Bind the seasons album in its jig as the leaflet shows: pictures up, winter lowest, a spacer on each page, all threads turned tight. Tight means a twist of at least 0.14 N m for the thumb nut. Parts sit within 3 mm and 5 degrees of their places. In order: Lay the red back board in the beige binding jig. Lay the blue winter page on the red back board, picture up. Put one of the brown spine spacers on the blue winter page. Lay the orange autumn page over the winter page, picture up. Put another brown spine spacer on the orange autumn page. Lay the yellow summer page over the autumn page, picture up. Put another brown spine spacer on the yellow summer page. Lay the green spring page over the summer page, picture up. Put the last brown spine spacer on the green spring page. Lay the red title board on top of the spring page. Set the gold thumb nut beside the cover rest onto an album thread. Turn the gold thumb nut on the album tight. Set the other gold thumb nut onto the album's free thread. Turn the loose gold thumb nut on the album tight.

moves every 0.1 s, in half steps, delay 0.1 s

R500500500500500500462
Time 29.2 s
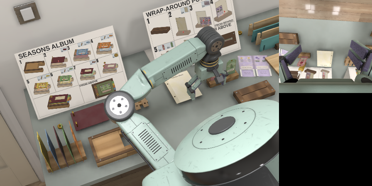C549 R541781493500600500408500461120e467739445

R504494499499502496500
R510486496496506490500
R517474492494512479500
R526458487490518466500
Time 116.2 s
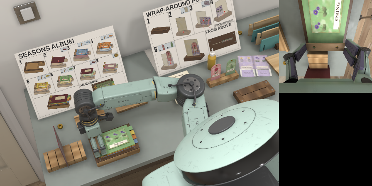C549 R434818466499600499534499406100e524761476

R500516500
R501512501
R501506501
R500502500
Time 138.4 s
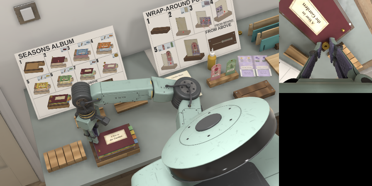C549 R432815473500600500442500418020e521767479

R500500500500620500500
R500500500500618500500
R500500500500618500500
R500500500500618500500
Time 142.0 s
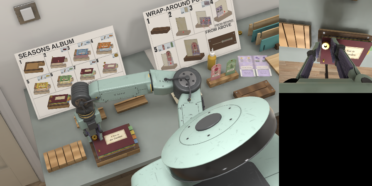C549 R431815473501600500579500562029e521755477

R500500500500380500500
R501502501500380500500e500530506
R500500500500382500500
R500500500500382500500
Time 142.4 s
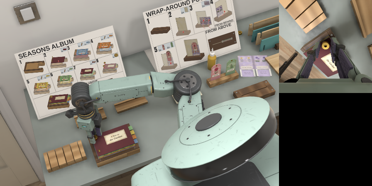C549 R431815473500600500504500600029e521761478

R500500500500382500500
R500502500499384501500
R500502500500380500500
R500500500500380500500
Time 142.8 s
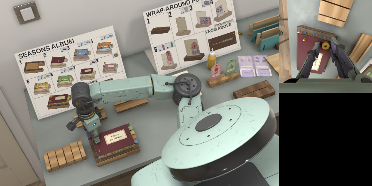C549 R431815473500600500426500568029e521764479

R500498500500384500500
R500500500500382500500
R500500500500382500500
R500500500500382500500
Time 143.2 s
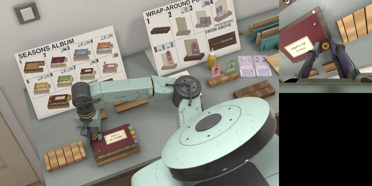C549 R431815473500600500401500488029e521767479

R499500501500382500500
R500500500500380500500
R500500500500380500500e496516501
R500500500500388500485
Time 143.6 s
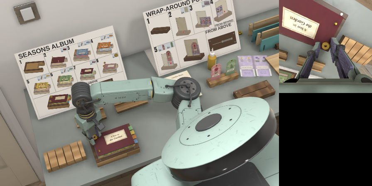C549 R431815473500600500443500418029e520769480

R500502500500428500500
R500500500500474500500
hold
hold
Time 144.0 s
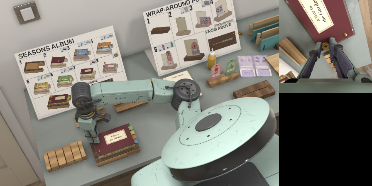C549 R431815473500600500483500401021e520771480

hold
R500500500500502500492
hold
R500500500500500500500
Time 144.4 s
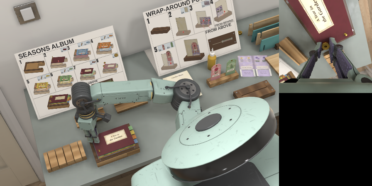C549 R431815473500600500483500401020e520771480

hold
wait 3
R500500500500548500500e501482499
R500500500500596500500e507456496
R500500500500616500500
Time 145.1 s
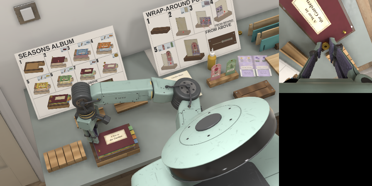C549 R431815473500600500452500412020e521767479

R500500500500620500500
R500500500500618500500
R500500500500616500500
R500500500500618500500
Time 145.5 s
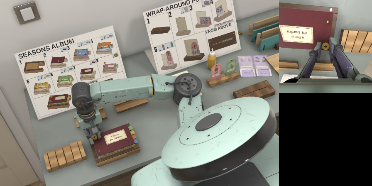C549 R431815473500600500402500480020e521762479

R500500500500618500500
R500500500500620500500
R500500500499618499500
R500500500499618499500
